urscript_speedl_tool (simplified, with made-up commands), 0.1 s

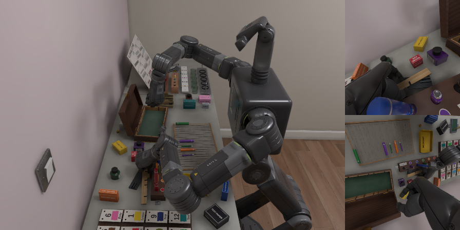R -97 730 1207, -56 68 47, 34 71 -62, 6, tips 15 31 124, 15 62 125, 7 44 74, -10 40 66, -22 39 60. L -110 960 1002, 2 97 25, 100 -2 2, 10, tips 15 -30 124, 15 -66 125, 7 -45 63, -10 -41 57, -22 -42 51. Base. Camera 980, 1 56 83, 100 -2 0

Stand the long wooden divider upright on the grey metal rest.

right: speedl(in_tool([0.000, 0.000, 0.000, 0.00, 0.00, 0.00]), a=5)
right: rq_move(239)
right: set_thumb([0.000, 0.000, 0.000])
right: set_index([0.000, 0.000, 0.000])
right: set_middle([0.000, 0.000, 0.000])
right: set_ring([0.000, 0.000, 0.000])
right: set_little([0.000, 0.000, 0.000])
left: speedl(in_tool([0.000, 0.000, 0.000, 0.00, 0.00, 0.00]), a=5)
left: rq_move(236)
left: set_thumb([-0.009, 0.018, 0.004])
left: set_index([-0.010, -0.009, 0.010])
left: set_middle([-0.010, 0.021, 0.110])
left: set_ring([-0.002, 0.016, 0.095])
left: set_little([0.005, 0.022, 0.081])
set_base([0.000, 0.000, 0.00])
